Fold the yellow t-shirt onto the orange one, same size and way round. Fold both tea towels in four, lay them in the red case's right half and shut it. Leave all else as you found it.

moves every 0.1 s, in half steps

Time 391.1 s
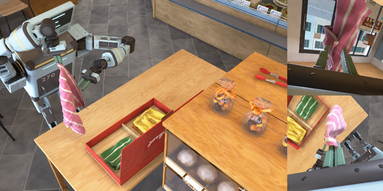C544 R385726536507599492401506486002e311702531 L397782550452517414587500451030e465780663

L487506477
L487506477
L487504477
L485504477
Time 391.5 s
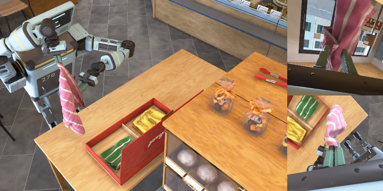C544 R385726536507599492401506486002e311702531 L394783545452517414587500451030e464784656

L487506477
L489504477
L493502488
hold
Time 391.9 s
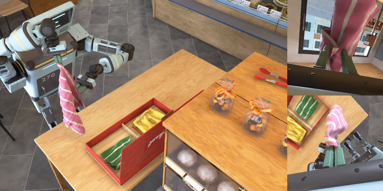C544 R385726536507599492401506486002e311702531 L391784541452517414587500451030e463786651

hold
hold
hold
hold
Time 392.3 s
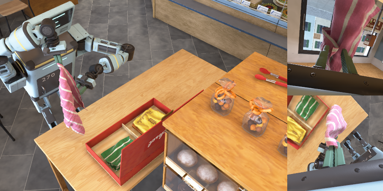C544 R385726536507599492401506486002e311702531 L391784541452517414587500451030e463786651

hold
hold
hold
hold
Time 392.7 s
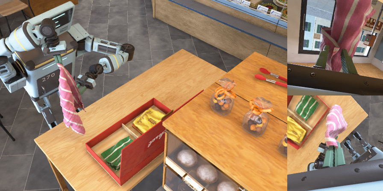C544 R385726536507599492401506486002e311702531 L391784541452517414587500451030e463786651

hold
hold
hold
hold
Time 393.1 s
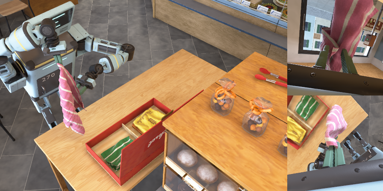C544 R385726536507599492401506486002e311702531 L391784541452517414587500451030e463786651

hold
hold
hold
hold
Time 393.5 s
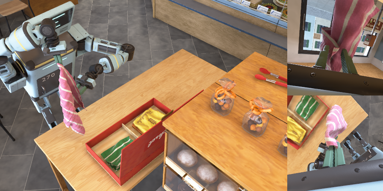C544 R385726536507599492401506486002e311702531 L392784541452517414587500451030e463786651

hold
L494502494
L491502489502500502497e499500484
L487502489
L486502491
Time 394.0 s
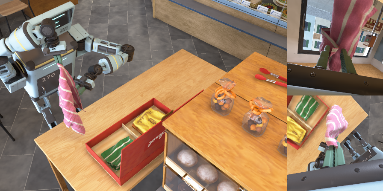C544 R385726536507599492401506486002e311702531 L390784539452518414587501451027e463787648

L492502494
hold
R500500500
hold
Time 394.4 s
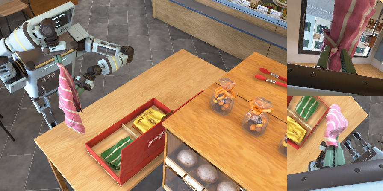C544 R385726536507599492401506486002e311702531 L389784539452518414587501451027e462788647

hold
hold
hold
L500500500500500500473
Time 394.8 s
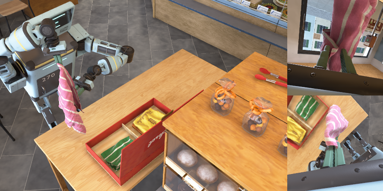C544 R385726536507599492401506486002e311702531 L389784539452518414587501451027e462788647

hold
hold
hold
hold
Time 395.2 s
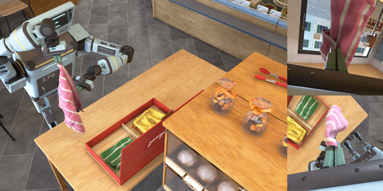C544 R385726536507599492401506486002e311702531 L389784539452518414587501451002e462788647

hold
hold
hold
hold
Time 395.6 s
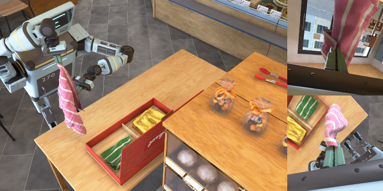C544 R385726536507599492401506486002e311702531 L389784539452518414587501451002e462788647

hold
hold
hold
hold
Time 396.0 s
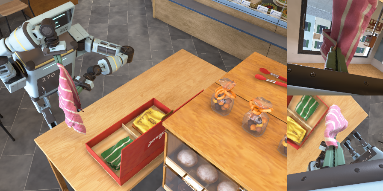C544 R385726536507599492401506486002e311702531 L389784539452518414587501451002e462788647

hold
hold
hold
hold
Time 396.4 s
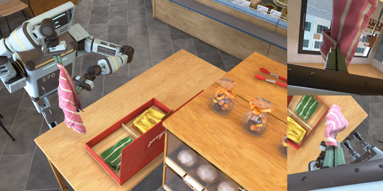C544 R385726536507599492401506486002e311702531 L389784539452518414587501451002e462788647

hold
hold
hold
hold
hold
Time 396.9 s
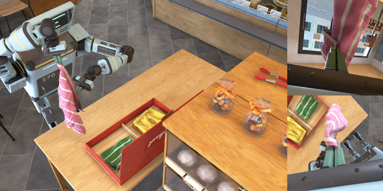C544 R385726536507599492401506486002e311702531 L389784539452518414587501451002e462788647

R500500498502504498500 L513498513504502494500
R498502498506508496500e499508486 L527494525509504490500
R498502498508510496500 L534490532511504491500
R498504496508510498500e501512482 L532492530513504491500
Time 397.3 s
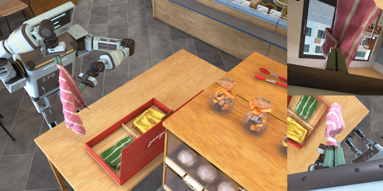C544 R385726535509600496401508492002e311703528 L394783544451526416586499449002e465777653

R500502496506510498500 L535492528513504491500
R500504496508510498500 L535492528513504491500
R498504496510512497500 L535488528515504489500
R498504494510514497500 L535482528517506487500
